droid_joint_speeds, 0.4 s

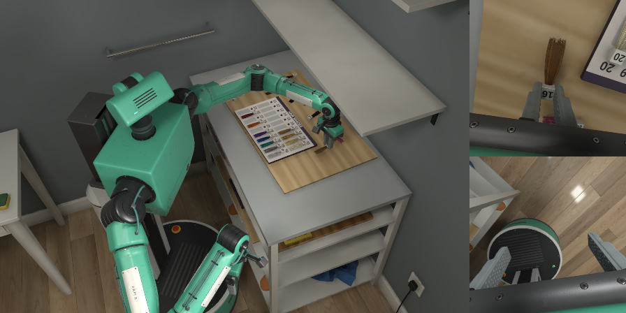R joints 47 51 -41 132 77 -116 67, 425 -254 104, 1 -1 -100, -1 -100 1, 110. L joints 66 59 -64 89 77 -94 -105, 621 433 59, 1 0 -100, -74 67 -1, 17. Torso joints 547. Base. Camera 689 -875 1389, -24 64 -73, 96 28 -7

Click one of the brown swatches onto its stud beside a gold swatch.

[0.00, 0.00, 0.00, 0.00, 0.00, 0.00, 0.00, 0.00, -0.25, 0.67, 0.10, 0.54, 0.22, 0.14, -0.26, 1.00, 0.000, 0.000, 0.000, 0.000]
